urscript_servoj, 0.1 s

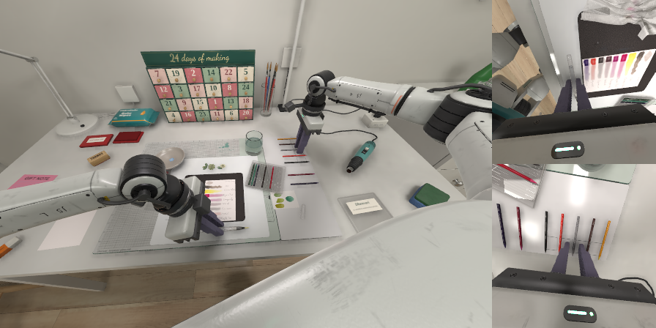R joints 81 58 -89 76 -93 83 -53, 518 -422 17, 0 0 -100, 95 -33 0, 23. L joints 80 26 -94 115 -95 68 -21, 325 -22 23, -11 -32 -94, 95 -32 0, 12. Torso joints 267. Base. Head -22 49. Camera 142 -30 483, 61 -25 -75, -38 -92 0
servoj([1.4179, 1.0174, -1.5492, 1.3249, -1.6194, 1.4428, -0.9286]) # right
rq_move(209) # right
servoj([1.3921, 0.4593, -1.6369, 2.0141, -1.6594, 1.1819, -0.3607]) # left
rq_move(232) # left
set_torso([0.267])
set_base([0.000, 0.000, 0.0000])
set_head([-0.3911, 0.8513])

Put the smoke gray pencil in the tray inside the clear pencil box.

servoj([1.4179, 1.0185, -1.5492, 1.3263, -1.6200, 1.4422, -0.9287]) # right
rq_move(255) # right
rq_move(202) # left
set_base([0.000, 0.000, -0.0001])
